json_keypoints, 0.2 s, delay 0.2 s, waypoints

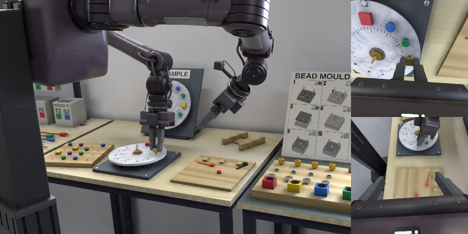R 410 -189 189, -28 64 -72, 92 40 0, 110. L 374 22 68, -22 -7 -97, 32 -95 0, 17. Base. Camera -530 -1083 571, 65 71 -27, 73 -68 -7
{"right": {"points": [443.8, -266.1, 274.5, 350.9, -215.0, 188.7, 470.0, -163.6, 188.4]}, "left": {"points": [400.8, 31.2, 184.3, 380.4, 4.9, 67.6, 368.6, 39.7, 67.6]}, "base": [0.0, 0.0, 0.000]}

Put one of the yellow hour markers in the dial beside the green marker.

{"right": {"points": [444.0, -266.0, 274.5, 351.1, -215.0, 188.7, 470.2, -163.6, 188.3]}, "left": {"points": [402.3, 30.2, 176.0, 379.6, 12.0, 59.1, 373.1, 31.4, 59.1]}, "base": [0.6, -0.2, 0.000]}
